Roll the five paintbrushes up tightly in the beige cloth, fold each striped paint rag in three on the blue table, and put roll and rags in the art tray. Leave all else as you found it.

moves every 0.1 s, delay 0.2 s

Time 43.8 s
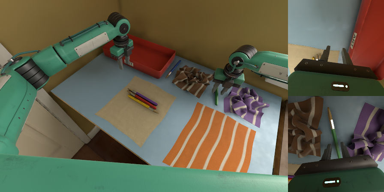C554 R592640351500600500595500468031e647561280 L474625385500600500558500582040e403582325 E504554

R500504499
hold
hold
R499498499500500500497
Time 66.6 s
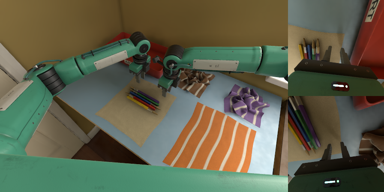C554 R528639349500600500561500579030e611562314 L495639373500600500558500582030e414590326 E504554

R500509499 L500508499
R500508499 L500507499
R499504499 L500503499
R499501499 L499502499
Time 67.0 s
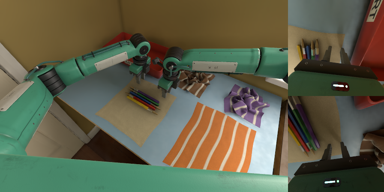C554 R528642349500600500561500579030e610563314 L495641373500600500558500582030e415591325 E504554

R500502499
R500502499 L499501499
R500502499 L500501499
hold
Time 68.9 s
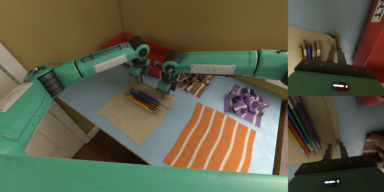C554 R527643348500600500562500579018e610564315 L494642371500600500558500582006e413592325 E504554

R499501496 L498500497
R499501497499500500496 L498500497
R499501497
R499501498500500500497
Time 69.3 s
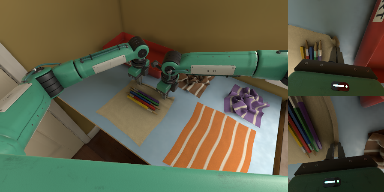C554 R526643347500600501562500579007e610564315 L494642370500600500558499581002e412592324 E504554

hold
hold
hold
R500498498500499500497 L499497499
R499495498 L498493499
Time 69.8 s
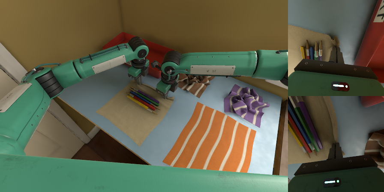C554 R526643346500600500562500578002e610564315 L493642370500600500558499582002e412592324 E504554

R499491498499500500500 L498490498
R498490497499501500504 L498489498
R498490496500500500500 L498489497
R498490496 L498489496
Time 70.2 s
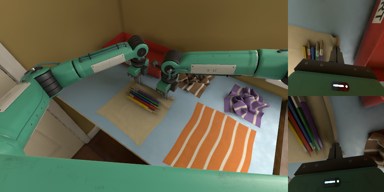C554 R526642346500600500562501579002e610563314 L493640370500600500558500582002e411592324 E504554

R497489495501499499500 L496490494
R496490493502500498500 L495490492501499499500
R494491490502499498500 L494490490502499498500
R493492488503499498500 L492491489503500498500
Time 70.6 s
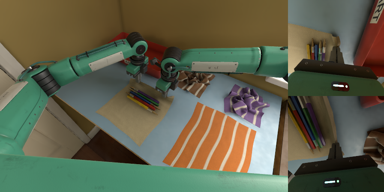C554 R525638345500600500561500579002e610561315 L492636368500600500558500582002e410590324 E504554

R492493487504499497500 L491493487504500498500
R492494486505499497500 L490494486504500497500
R491496485505498496500 L489496485505500497500
R491498485505498496500 L489497485505500497500
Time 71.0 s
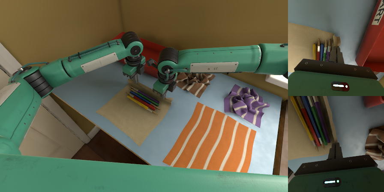C554 R522635340503600505560494580002e608559316 L489633364503600505557494582002e404590322 E504554

R490500485504499496500 L489500484505500497500
R490502485504499497500 L489502485504500497500
R491503486504499497500 L490503485504500497500
R491503486503499497500 L491503485503500498500
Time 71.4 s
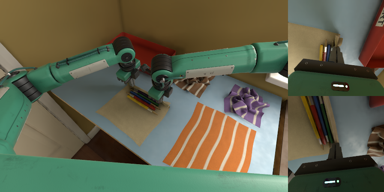C554 R518634335508599512558486580002e603558318 L485632358508599512557486581002e395592318 E504554

R492504486503499498500 L491504486503500498500
R492504487503499498500 L492504487503500498500
R493503488503500498500 L492504488503500498500
R494503489503500498500 L492503489503500498500
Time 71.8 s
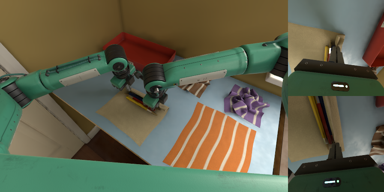C554 R514635329511598517556480580002e597558321 L481633352511598517556480580002e388593313 E504554

R494503490502500498500 L493503490
R495502490501500499500 L494502490502500499500
R496501491501500499500 L495501491
R496501492 L495501492
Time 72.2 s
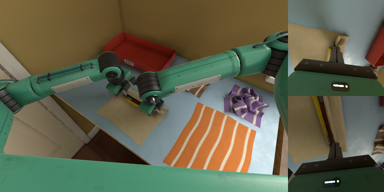C554 R511637325514597521556475579002e592559322 L478635348514597520556475579002e382595308 E504554

R496501492 L495501492
R497501493 L496501493
R498500495
L499499498
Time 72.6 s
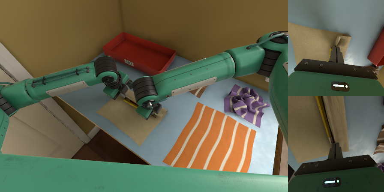C554 R509638321515597522555474579002e589560323 L475636344515597521556474579002e379595305 E504554

hold
hold
hold
R500500498500500500510 L500500498500500500510
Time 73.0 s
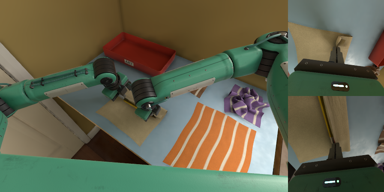C554 R508638321515597521555474579002e588560324 L475636344515597521555474579002e378595305 E504554

R499501496500500500513 L499501497500500500513
R499501495 L498501496
R498501496500500500507 L498501496501500500520
R498501496 L498501496
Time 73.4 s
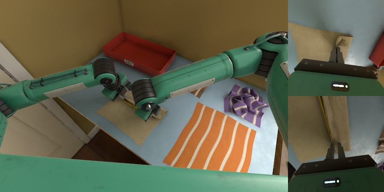C554 R508638320514597521555474579015e588560324 L474637343515597521555474579002e378595305 E504554

R498501496 L498501496
R498501495 L498500495
R497501494 L498500495
R497501494 L498501495
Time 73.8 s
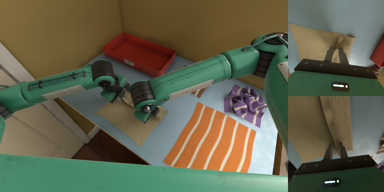C554 R507639319515597521555474579022e587561324 L473637342515596522555474579022e377595303 E504554

R498501495 L498501494
R498501494 L497501494
R497501493 L497501494
R496501493 L497501493
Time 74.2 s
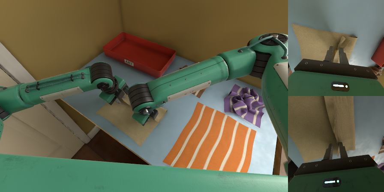C554 R506640317515597521555474579022e585562324 L472638340515596522555474579022e375595302 E504554

R496501494 L497500493
R497501494 L496500493
R497501494 L496501494
R498500495
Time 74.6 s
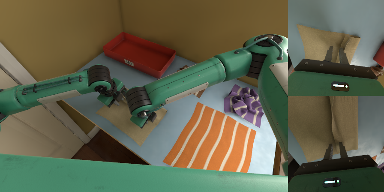C554 R504640315515597521555474579022e583563325 L471639338515596522555474579022e374595300 E504554

hold
L501499498
hold
hold
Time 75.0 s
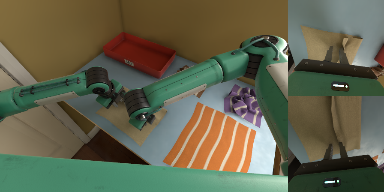C554 R503641313515597521555474579022e581564325 L469639336515596522555474579022e372595299 E504554

hold
R501500500
R502500499
hold
hold
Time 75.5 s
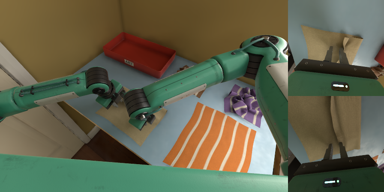C554 R503641313515597521555474579022e581564325 L469639336515596522555474579022e372595299 E504554

hold
R500493498 L500493498
R499488497500500501500 L500488497499500501500
R498487498499500504500 L501487497496500501500
R499490501498500506503 L504489499494501500503
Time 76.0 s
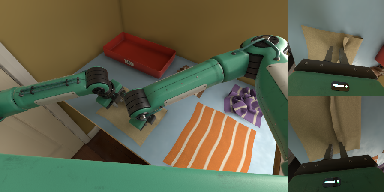C554 R504640313515597521555474579022e581563325 L469639336515596522555474579022e372595299 E504554

R500491507498499508500 L509490501492501499500
R500491512498499509517 L514491502492501500519e515496516
R500492517498499509500 L519491504492500500500
R501493520498499509517 L523493506492500500516
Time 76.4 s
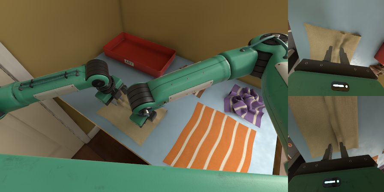C554 R503636314507598519557480580025e586562324 L471634336515598514556480580025e374593302 E504554

R501494522498499509500 L525495507492501500500
R502496522498499509516 L525496508492501500517
R502498520498500508500 L522498508492501500500
R502500516498500508517 L517499507492500500517
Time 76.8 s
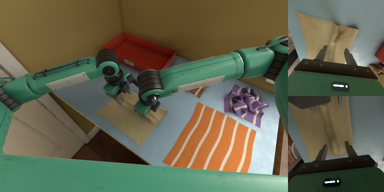C554 R503633322494599516557490581059e596562321 L479631338515599502557490582059e383593310 E504554

R502501512499499507500 L512501505494500499500
R502501507499499505500 L509501504496500499500
R502501503
L501500500
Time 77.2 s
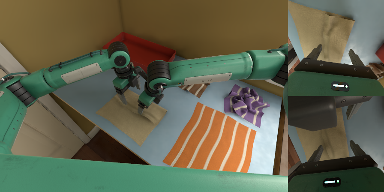C554 R503633330482598513557499582092e604565317 L487631342516598490557499582092e393594315 E504554

hold
hold
R499504500500500500497 L500505498500500500497
R498510500500500500496 L500510498500500500496
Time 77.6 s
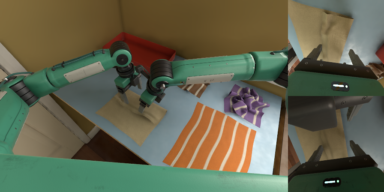C554 R504633330481597512557501582092e605565317 L488632342516598489557500582092e393594316 E504554

R498513500 L500513498
R499512500 L500512498
R499509500 L501509498
R500506499 L500506499
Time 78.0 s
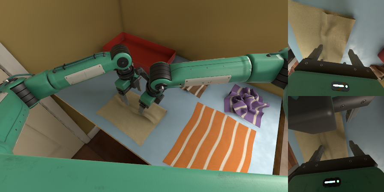C554 R503637331481598512557501582088e604567317 L488635342516598489557500582088e393596315 E504554

R500505499 L500505500
R501505500 L500505499
R500505500 L501505499
R500504499 L500505499
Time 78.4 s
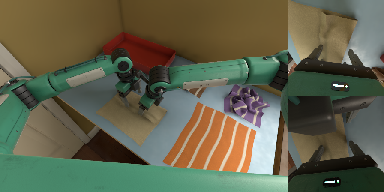C554 R503640331481597512557501582088e604569317 L488639342516598489557500582088e393597314 E504554

R500503498
L500500499
hold
R500499499500500500497 L501499499500500500497
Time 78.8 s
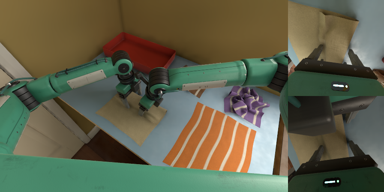C554 R503642331481597512557500582088e603570317 L488641341516598489557500582088e393598313 E504554

hold
R500499499500500500497 L500499499500500500497
hold
R500499500500500500497 L500499500500500500497
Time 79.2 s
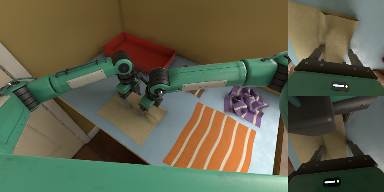C554 R503642331481597512557501582085e603570317 L488641341516598489557500582085e393598314 E504554

hold
R501499499501500500497 L501499499500500500497
R501500500 L501499500
R502500501500500500497 L502499501501500500497
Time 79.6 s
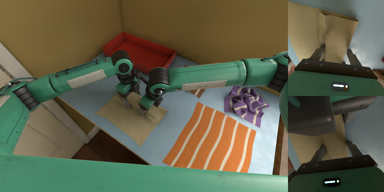C554 R503642331481598512557501582076e603570317 L488641342516598489557500582077e393598314 E504554

R502499502 L502499502
R502499502500500500497 L502499501500500500497
R502499502 L502499501
R502500501500500500497 L502499502500500500497
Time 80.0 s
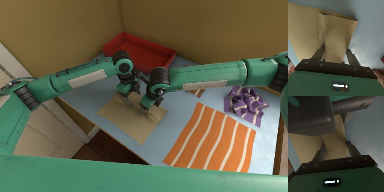C554 R504642332481597512557501582073e604570317 L488641342516598490557499582074e394598314 E504554

R502499501 L502499502
R502499502500500500497 L501499502500500500497
R502499502 L501500502
R502500502501500500497 L502500502500500500497
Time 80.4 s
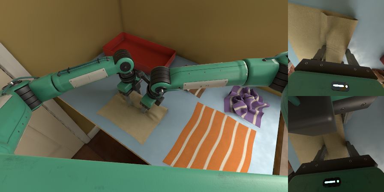C554 R504642333481597512557501582067e604570317 L489641343516598489557500582068e395598314 E504554

R502499502 L502499501
R502499502500500500497 L502499501500500500497
R502499502 L502499501
R502500502500500500497 L502499502500500500497
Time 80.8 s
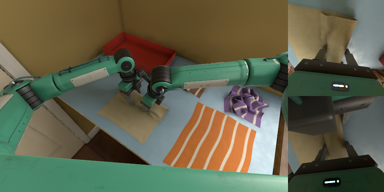C554 R505642334481597513557500582061e605570316 L490641344516598489557500582062e395598315 E504554

R502500502 L502499502
R502499501500500500497 L502499501501500500497
hold
R501499499500500500497 L501499499500500500497
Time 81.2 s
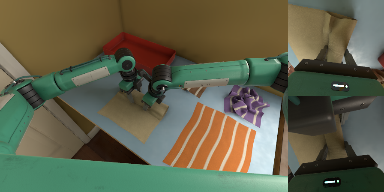C554 R506642335481597512557501582056e605570316 L490641345516598489557500582056e396598315 E504554

R500500499
R500500499500500500497 L500499500500500500497
hold
R500499499501500500497 L500499499500500500497
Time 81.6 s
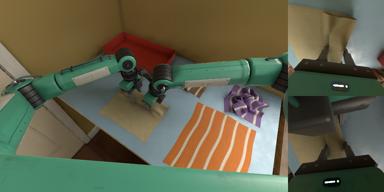C554 R506642335481597512557501582050e606570316 L491641346516598489557500582050e397598316 E504554

hold
R500499499500500500497 L500500499500500500497
hold
R500499500500500500497 L500500499500500501497
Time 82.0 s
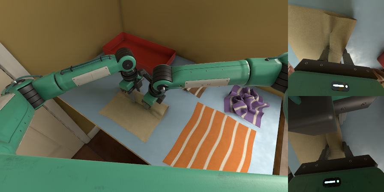C554 R506642335481597513557500582042e606570316 L491641346516598489557500582042e397598316 E504554

L500499499
R500500499500500500497 L500499499500501500497
hold
L500499499
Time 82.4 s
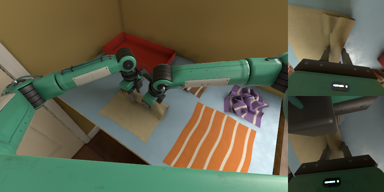C554 R506642335481597512557501582038e606570316 L491641346515598489557500582038e397598316 E504554

hold
hold
hold
hold
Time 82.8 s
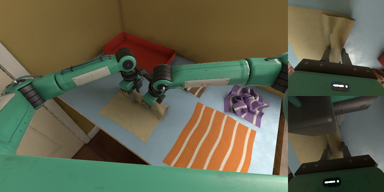C554 R506642335481597512557501582035e606570316 L491641346516598489558500582035e397598316 E504554

hold
hold
hold
hold
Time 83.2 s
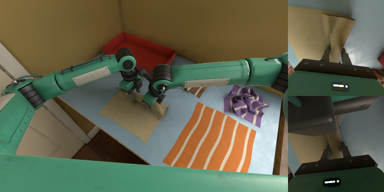C554 R506642335481597512557501582035e606570316 L491641346516598489558500582035e397598316 E504554

hold
hold
hold
hold
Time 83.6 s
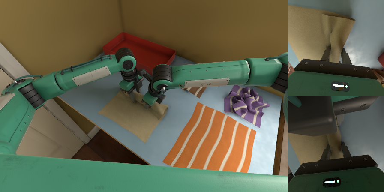C554 R506642335481597512557501582035e606570316 L491641346516598489558500582035e397598316 E504554

hold
R500499499500500500497 L500499499500500500497
R500499499500500500509 L500499499500500500509
R500499499501500500497 L500499499500499500497
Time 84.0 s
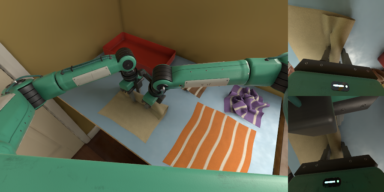C554 R506642335481597512557501582035e606570316 L491641346516598489558500582035e397598316 E504554

hold
R501499500500500500497
hold
R501500500
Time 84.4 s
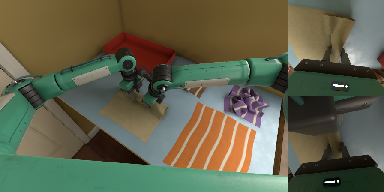C554 R506642335481597513557500582030e606570316 L491641346516598489557500582030e397598316 E504554

L500500499500501500497
L500499499501501500496
hold
L500500499500500500500
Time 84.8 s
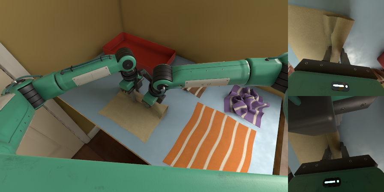C554 R506642335481597512557501582028e606570316 L491641346516598489558500582028e397598316 E504554

hold
L500500499500500500496
L500500499500500500509
hold
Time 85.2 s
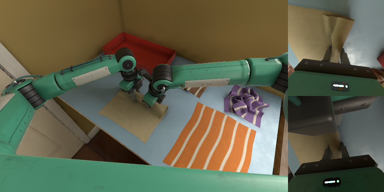C554 R506642335481597512557501582028e606570316 L491641346516598489557500582028e397598316 E504554

hold
hold
hold
R500499499503501498500 L500499499503501499500
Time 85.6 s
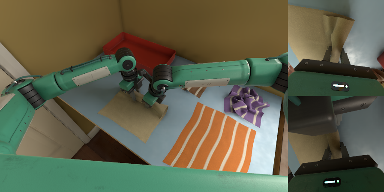C554 R506642335481597512557501582028e606570316 L491641346516598489557500582028e397598316 E504554

R500499499505501496500 L500499499505501497500
R500499499508500495500 L499499498507500495500
R500499500510500494500 L499499499509500493500
R500498499511500493500 L500498499511500493500
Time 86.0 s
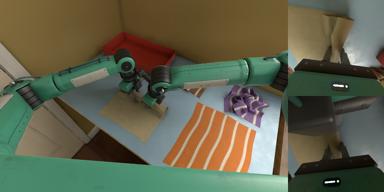C554 R506642335485597518557493582028e604568317 L491641346520598495557492582028e394599314 E504554

R500498499512500491500 L500498499512500492500
R500498499513500491500 L499497499513500491500
R500498499514500490497 L499497498514500491500
R500498499514500490509 L500497498514500491500
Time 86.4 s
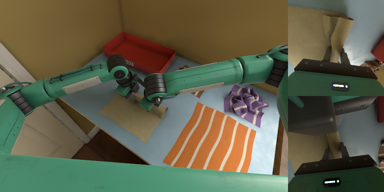C554 R506641335494595532556476580028e599567319 L491640346529595509556475579028e389600310 E504554

R500498498514501490497 L500497498514500490500
R500498498515501490500 L499497498514500490500
R500498498515500490500 L499497498514500490500
R500498498515500490496 L500497498514500491497
